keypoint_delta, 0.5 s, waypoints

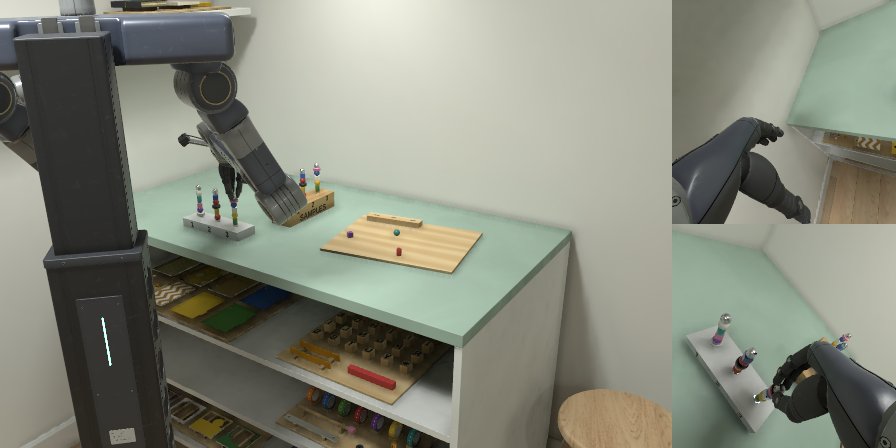R -296 559 1705, -1 100 1, 25 -1 97, 7, tips 15 35 124, 24 56 125, 7 57 125, -10 42 56, -22 42 51. L -723 437 1651, 0 100 0, 17 0 -99, 96, tips 15 12 123, 21 -106 124, 4 -106 125, -13 -107 122, -28 -104 102. Base. Camera 683, -1 36 93, 100 2 0

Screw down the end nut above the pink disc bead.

R499500500491500496513500500t500496500i500504500m500504500r500499500l500500500 L499500500501500500501501500 B500500500
